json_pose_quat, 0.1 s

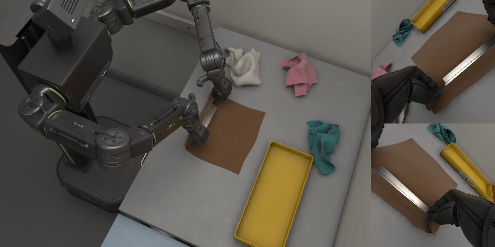R 504 19 884, -31 0 -95, 95 -2 -31, 0, tips 10 35 105, 19 42 105, 6 45 105, -8 36 47, -18 35 43. L 508 210 883, -31 1 -95, -95 2 31, 0, tips 12 -32 105, 20 -42 105, 6 -43 106, -8 -36 47, -18 -35 43. Base. Camera 739 -562 2172, -20 42 -88, 91 41 -1
{"right": {"position": [0.504, 0.019, 0.884], "rotation": [0.108, -0.705, -0.692, 0.110], "gripper": 0.000, "thumb": [0.010, 0.035, 0.105], "index": [0.019, 0.042, 0.105], "middle": [0.006, 0.045, 0.105], "ring": [-0.008, 0.036, 0.047], "little": [-0.018, 0.035, 0.043]}, "left": {"position": [0.508, 0.210, 0.883], "rotation": [0.109, 0.692, -0.705, -0.112], "gripper": 0.000, "thumb": [0.012, -0.032, 0.105], "index": [0.020, -0.042, 0.105], "middle": [0.006, -0.043, 0.106], "ring": [-0.008, -0.036, 0.047], "little": [-0.018, -0.035, 0.043]}, "base": [0.000, 0.000, 0.000]}

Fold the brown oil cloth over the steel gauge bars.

{"right": {"position": [0.512, 0.019, 0.879], "rotation": [0.132, -0.701, -0.688, 0.131], "thumb": [0.017, 0.068, 0.088], "index": [0.016, 0.027, 0.099], "middle": [0.004, 0.030, 0.097], "ring": [-0.008, 0.035, 0.047]}, "left": {"position": [0.516, 0.210, 0.879], "rotation": [0.133, 0.688, -0.701, -0.132], "thumb": [0.016, -0.064, 0.088], "index": [0.015, -0.026, 0.098], "middle": [0.003, -0.028, 0.097], "ring": [-0.009, -0.035, 0.047]}}
